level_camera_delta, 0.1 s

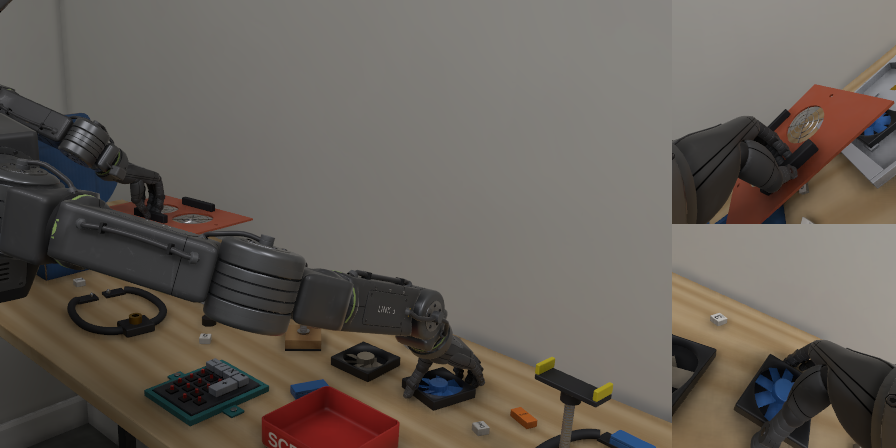R 171 616 1116, -11 97 23, 86 -3 52, 81, tips 13 -14 101, 17 87 105, 3 93 104, -11 94 100, -24 90 84. L -346 494 1546, 13 98 13, -66 19 -73, 6, tips 12 -30 104, 17 -48 105, 3 -48 106, -11 -48 102, -23 -44 92. Base. Camera 629, 1 31 95, 100 -3 0

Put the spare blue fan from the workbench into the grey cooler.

R500500500t500505502i501496500m500494501r500494502l500496503 L500500500500500500494t502465480i499525486m501513493r501505498l500500500 B500500500
